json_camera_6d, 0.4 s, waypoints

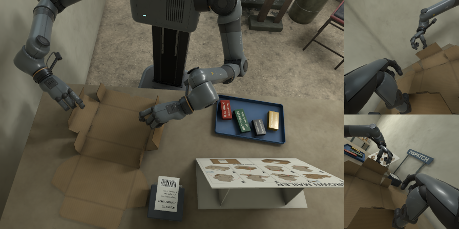R -352 -30 848, 32 68 66, 65 35 -68, 34, tips 17 12 112, 27 81 113, 6 44 75, -13 41 67. L -74 29 835, -50 51 70, 79 -5 60, 32, tips 18 -13 111, 27 -81 113, 6 -44 75, -13 -40 67. Base. Camera 921, 5 -43 -90
{"right": {"position": [-0.352, -0.030, 0.848], "rotation": [0.694, -0.640, 0.330, 0.647, 0.352, -0.677], "gripper": 0.034, "thumb": [0.017, 0.012, 0.112], "index": [0.027, 0.081, 0.113], "middle": [0.006, 0.044, 0.075], "ring": [-0.013, 0.041, 0.067]}, "left": {"position": [-0.074, 0.029, 0.835], "rotation": [-0.344, -0.856, 0.385, 0.795, -0.048, 0.605], "gripper": 0.032, "thumb": [0.018, -0.013, 0.111], "index": [0.027, -0.081, 0.113], "middle": [0.006, -0.044, 0.075], "ring": [-0.013, -0.040, 0.067]}, "base": [0.000, 0.000, 0.000]}

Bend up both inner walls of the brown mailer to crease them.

{"right": {"position": [-0.372, -0.028, 0.859], "rotation": [0.694, -0.641, 0.328, 0.668, 0.402, -0.626], "gripper": 0.034, "thumb": [0.018, 0.013, 0.112], "index": [0.028, 0.081, 0.113], "middle": [0.006, 0.044, 0.074], "ring": [-0.013, 0.041, 0.067]}, "left": {"position": [-0.056, 0.038, 0.843], "rotation": [-0.344, -0.857, 0.382, 0.829, -0.086, 0.553], "gripper": 0.034, "thumb": [0.017, -0.012, 0.112], "index": [0.027, -0.081, 0.113], "middle": [0.006, -0.044, 0.075], "ring": [-0.013, -0.041, 0.067]}, "base": [0.000, 0.000, 0.000]}
